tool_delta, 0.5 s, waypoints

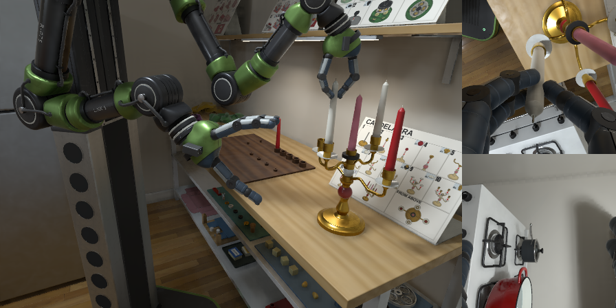R 52 193 470, 90 14 -42, 13 -99 -6, 126, tips 0 -75 146, 12 74 147, -12 74 147. L 272 119 765, -1 100 -3, 100 1 -7, 4, tips 0 11 146, 12 -8 146, -12 -12 147. Base. Camera 535, 0 36 93, 100 0 0

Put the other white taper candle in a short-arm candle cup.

R500500500t500500500i500500500m500500500 L500499511501500500496t500491496i500504498m500512495 B500500500
